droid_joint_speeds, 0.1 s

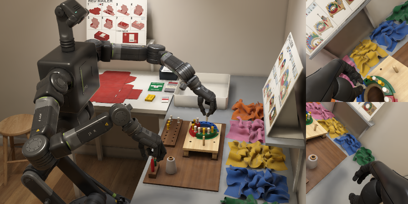R joints 34 67 -22 114 64 -75 22, 457 -351 209, 0 0 -100, 98 18 0, 30, tips 15 24 124, 23 69 126, 6 69 125, -10 40 66, -21 39 59. L joints 80 26 -82 80 51 -67 52, 614 87 170, 1 1 -100, -99 13 -1, 3, tips 15 -38 124, 24 -55 125, 7 -57 125, -10 -41 57, -22 -41 51. Torso joints 332. Base. Camera 767 -1459 1039, -23 86 -46, 97 23 -5

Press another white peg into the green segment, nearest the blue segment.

[0.00, 0.00, 0.00, 0.01, 0.00, 0.00, 0.01, 0.69, 0.000, 0.000, 0.000, 0.000, 0.000, 0.000, 0.000, 0.000, 0.000, 0.000, 0.000, 0.000, 0.000, 0.000, 0.000, -0.08, -0.24, 0.02, -0.59, 0.03, 0.27, -0.29, 1.00, 0.000, 0.000, 0.000, 0.000, 0.000, 0.000, 0.000, 0.000, 0.000, 0.000, 0.000, 0.000, 0.000, 0.000, 0.000, 0.000, 0.000, 0.000, 0.00]
